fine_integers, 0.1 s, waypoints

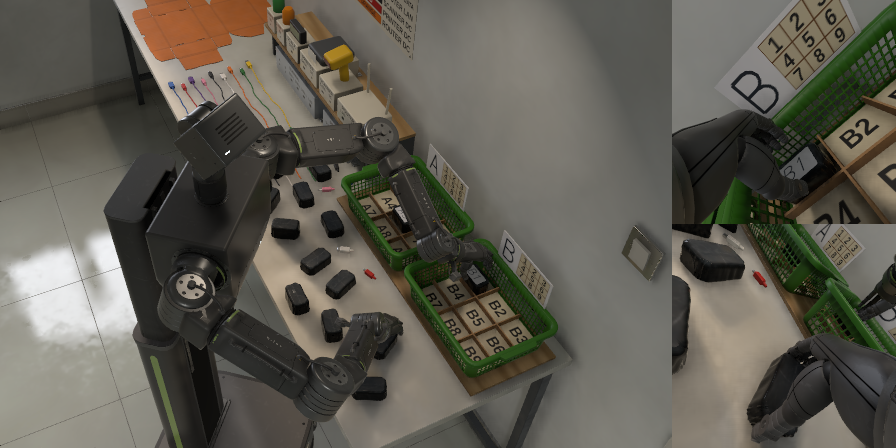R 414 83 818, 0 -1 -100, 32 95 0, 81, tips 13 -10 103, 18 83 105, 3 84 105, -11 83 102, -23 77 91. L 615 310 885, 18 14 -97, -76 -60 -23, 51, tips 13 -8 105, 18 -72 106, 3 -71 106, -10 -71 102, -24 -71 92. Base. Camera 543 -971 2370, -16 66 -73, 97 25 1
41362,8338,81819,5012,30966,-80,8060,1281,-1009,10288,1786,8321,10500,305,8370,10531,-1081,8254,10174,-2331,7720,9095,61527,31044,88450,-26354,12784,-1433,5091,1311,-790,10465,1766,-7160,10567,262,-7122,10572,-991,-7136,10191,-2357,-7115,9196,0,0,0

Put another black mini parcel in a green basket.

41568,8124,86904,5012,30962,-67,6681,1285,620,10595,1689,7234,10690,305,7870,10531,-1042,7964,10187,-2369,7877,9085,60600,27136,95763,-26760,15675,-4441,5453,1307,-441,10466,1763,-7383,10567,280,-7425,10572,-1091,-7446,10191,-2260,-7426,9196,38,-32,-6
